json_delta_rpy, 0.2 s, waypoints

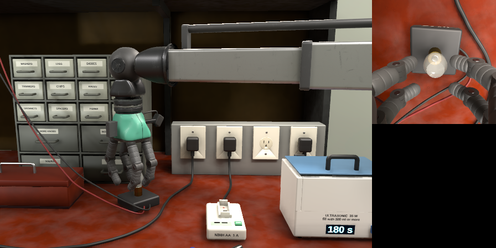R 489 -810 62, 0 1 -100, -5 100 1, 36, tips 18 -26 147, 18 26 146, -18 25 147, -18 -25 146. Camera 888 -193 316, -66 -73 -18, -74 67 0

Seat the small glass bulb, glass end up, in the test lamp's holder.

{"arm": {"position": {"x": 0.7, "y": 0.8, "z": 2.0}, "thumb": {"thumb_x": 0.3, "thumb_y": -0.8, "thumb_z": 0.1}, "index": {"index_x": 0.0, "index_y": -0.2, "index_z": 0.1}, "middle": {"middle_x": 0.0, "middle_y": 0.3, "middle_z": 0.0}, "ring": {"ring_x": 0.0, "ring_y": -0.3, "ring_z": 0.0}}}
